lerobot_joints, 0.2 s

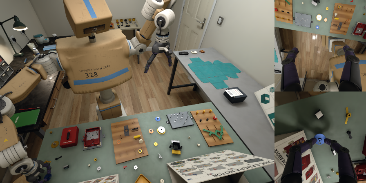R joints 87 42 -121 62 -58 12 -39, 436 -452 50, 0 -1 -100, -90 44 0, 20, tips 0 -18 146, 0 19 147. L joints 165 28 -129 106 -84 61 -123, 298 281 478, 0 0 -100, 0 -100 0, 126, tips 0 75 146, 0 -74 147. Torso joints 587. Base. Camera 794 -52 888, -65 27 -71, 39 92 -1
{"right_j1.pos": 86.9, "right_j2.pos": 42.5, "right_j3.pos": -121.4, "right_j4.pos": 62.4, "right_j5.pos": -58.3, "right_j6.pos": 12.1, "right_j7.pos": -39.4, "right_grip.pos": 16, "right_thumb_x.pos": 0.0, "right_thumb_y.pos": -18.4, "right_thumb_z.pos": 145.8, "right_index_x.pos": 0.0, "right_index_y.pos": 18.7, "right_index_z.pos": 146.6, "left_j1.pos": 165.2, "left_j2.pos": 28.0, "left_j3.pos": -128.8, "left_j4.pos": 105.7, "left_j5.pos": -84.1, "left_j6.pos": 60.7, "left_j7.pos": -122.7, "left_grip.pos": 100, "left_thumb_x.pos": 0.0, "left_thumb_y.pos": 74.6, "left_thumb_z.pos": 146.0, "left_index_x.pos": 0.0, "left_index_y.pos": -74.1, "left_index_z.pos": 146.5, "t1.pos": 586.9, "forward.pos": 0.0, "left.pos": 0.0, "turn_left.pos": 0.0}

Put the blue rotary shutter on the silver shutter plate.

{"right_j1.pos": 87.1, "right_j2.pos": 42.5, "right_j3.pos": -121.3, "right_j4.pos": 62.4, "right_j5.pos": -58.6, "right_j6.pos": 12.2, "right_j7.pos": -39.5, "right_grip.pos": 4, "right_thumb_x.pos": 0.0, "right_thumb_y.pos": -11.9, "right_thumb_z.pos": 143.4, "right_index_x.pos": 0.0, "right_index_y.pos": 8.1, "right_index_z.pos": 143.1, "left_j1.pos": 165.3, "left_j2.pos": 28.0, "left_j3.pos": -128.8, "left_j4.pos": 105.8, "left_j5.pos": -84.1, "left_j6.pos": 60.7, "left_j7.pos": -122.6, "left_grip.pos": 100, "left_thumb_x.pos": 0.0, "left_thumb_y.pos": 74.6, "left_thumb_z.pos": 146.0, "left_index_x.pos": 0.0, "left_index_y.pos": -74.1, "left_index_z.pos": 146.5, "t1.pos": 586.9, "forward.pos": 0.0, "left.pos": -0.2, "turn_left.pos": 0.0}
